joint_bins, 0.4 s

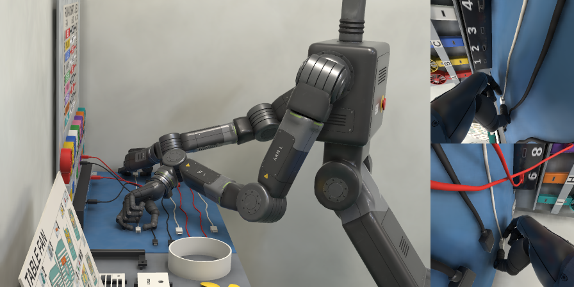R joints 50 -2 -59 42 -19 -52 19, 669 -99 2, 38 -66 -64, 87 50 0, 14, tips 16 26 106, 17 68 107, 6 43 74, -10 41 66, -21 39 59. L joints 16 10 -23 88 -45 -101 24, 419 337 2, -38 66 -65, -86 -51 -1, 11, tips 16 -28 106, 17 -66 107, 6 -43 74, -10 -40 66, -22 -39 60. Torso joints 341. Base. Camera -297 1675 601, 35 -91 -23, -93 -37 6

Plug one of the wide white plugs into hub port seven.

129 127 128 126 128 129 128 31 129 130 128 128 126 128 128 128 128 128 128 128 128 128 128 128 128 128 129 129 129 128 25 129 126 128 128 130 129 128 128 128 128 128 128 128 128 128 128 128 128 128
